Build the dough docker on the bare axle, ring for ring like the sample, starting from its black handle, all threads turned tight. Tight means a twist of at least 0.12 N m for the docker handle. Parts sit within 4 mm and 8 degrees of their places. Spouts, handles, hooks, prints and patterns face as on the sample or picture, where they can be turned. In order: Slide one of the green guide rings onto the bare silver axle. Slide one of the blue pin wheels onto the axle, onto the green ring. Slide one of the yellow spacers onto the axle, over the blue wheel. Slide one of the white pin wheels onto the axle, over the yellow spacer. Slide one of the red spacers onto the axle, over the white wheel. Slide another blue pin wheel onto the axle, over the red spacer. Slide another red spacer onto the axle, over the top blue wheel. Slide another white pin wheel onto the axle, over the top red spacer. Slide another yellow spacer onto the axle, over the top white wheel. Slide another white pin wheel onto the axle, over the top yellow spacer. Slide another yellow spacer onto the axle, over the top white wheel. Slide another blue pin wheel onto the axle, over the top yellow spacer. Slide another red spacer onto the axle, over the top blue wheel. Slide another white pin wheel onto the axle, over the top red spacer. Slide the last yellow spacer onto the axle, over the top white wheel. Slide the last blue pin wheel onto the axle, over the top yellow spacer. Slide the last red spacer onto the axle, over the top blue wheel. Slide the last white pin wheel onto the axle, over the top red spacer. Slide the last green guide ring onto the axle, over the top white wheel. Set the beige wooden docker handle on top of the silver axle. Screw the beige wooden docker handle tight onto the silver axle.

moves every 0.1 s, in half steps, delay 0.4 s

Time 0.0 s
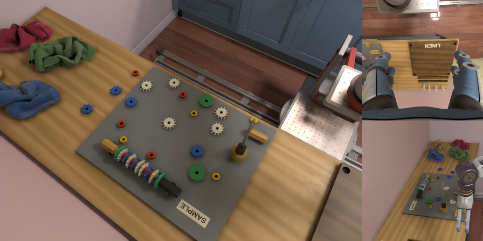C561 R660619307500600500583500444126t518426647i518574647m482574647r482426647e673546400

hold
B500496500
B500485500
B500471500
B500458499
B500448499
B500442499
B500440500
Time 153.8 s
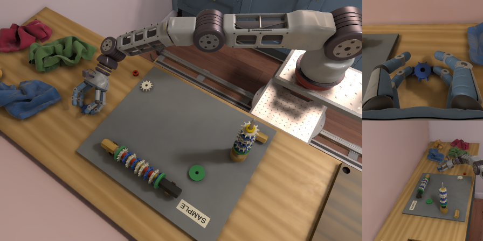C561 R402709375451545425416500555047t518468647i518532647m482531647r482468647e522652414

Rt500506500i500495500m500495500r500512500
Rt500504500i500495500m500500499r500501500
Rt500503499i500497499m500494498r500507498
R500504498t500503498i500496498m500492497r500508497
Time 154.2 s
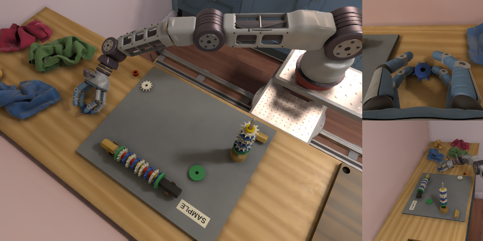C561 R402709375451542424416500554034t518475647i518526647m482527647r482470647e522652414

R500502500m500492498
R500498500i500498499
R500488500
R502476499
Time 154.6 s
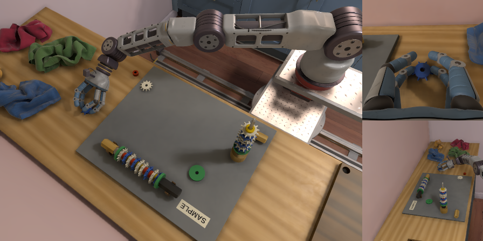C561 R402709376451542424416501555021t518482647i518519647m482525647r482473648e523653414

R511458497500498502500
R525444492500494500500
R552442482500488500500
R574448473500482500500
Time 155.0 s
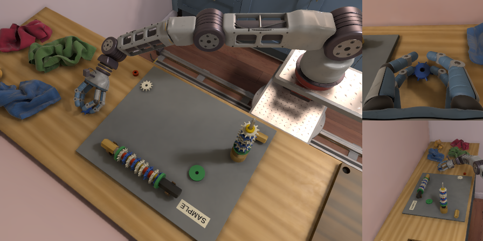C561 R402708375451543424416500555016t518484645i518516645m482524646r482474647e522649414

R586450469500478500500
R590454468500476500500
R590454468500478498500
R590454468500478498500
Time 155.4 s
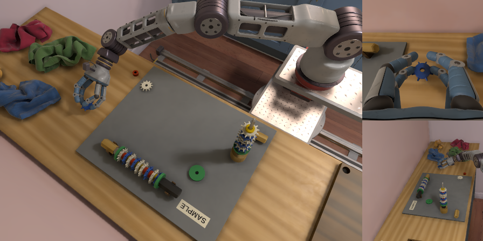C561 R408698373454542422414500551015t518484645i518516645m482524646r482474647e524633414

R590456468500476500500
R590456468502476500500
R590454468500476498500
R590454468500476498500
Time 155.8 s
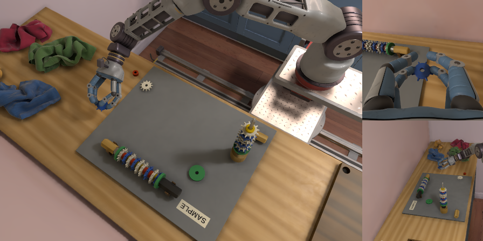C561 R428688366467542416407500537015t518484645i518516645m482524646r482474647e530611412

R590456468500478500500
R590456468500478500500
R588456468500476498500
R588456468500476498500
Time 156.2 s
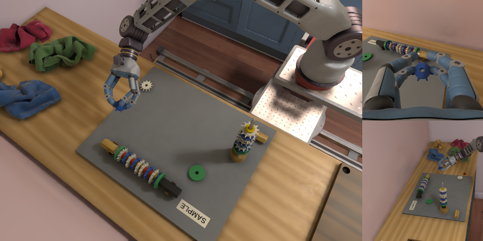C561 R448677359481542411402500521015t518484645i518516645m482524646r482474647e537595410

R588454466500478500500
R590454468500478500500
R590456468500476500500
R588456468500476500500
